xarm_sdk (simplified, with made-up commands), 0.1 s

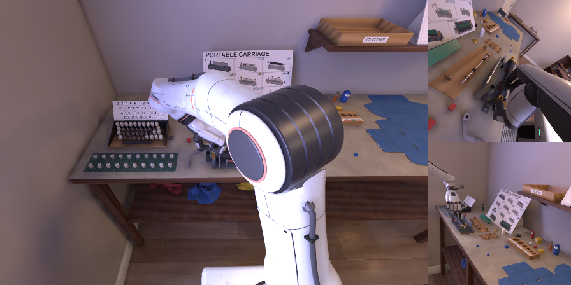R 541 143 64, 1 0 -100, 0 -100 0, 1, tips 21 49 154, 27 79 156, 9 64 89, -15 61 80, -31 60 72. Base. Camera 23 156 628, 71 -2 -71, -2 -100 0
arm.set_servo_cartesian([541.3, 143.5, 63.5, -179.9, -0.6, -0.2])
arm.set_gripper_position(8)
arm.move_thumb(21.5, 49.0, 154.0)
arm.move_index(27.0, 78.9, 156.2)
arm.move_middle(9.5, 64.4, 88.5)
arm.move_ring(-14.5, 60.6, 79.7)
arm.move_little(-31.4, 59.6, 72.3)
base.move(0.0, 0.0, 0.0)

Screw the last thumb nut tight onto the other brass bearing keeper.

arm.set_servo_cartesian([540.8, 144.4, 62.8, -180.0, 0.0, -9.2])
arm.set_gripper_position(0)
arm.move_thumb(27.7, 62.2, 148.0)
arm.move_index(28.2, 67.9, 150.3)
arm.move_middle(9.5, 64.4, 88.4)
arm.move_ring(-14.8, 60.9, 79.4)
arm.move_little(-30.3, 58.7, 72.6)
base.move(-0.1, -0.1, 0.0)
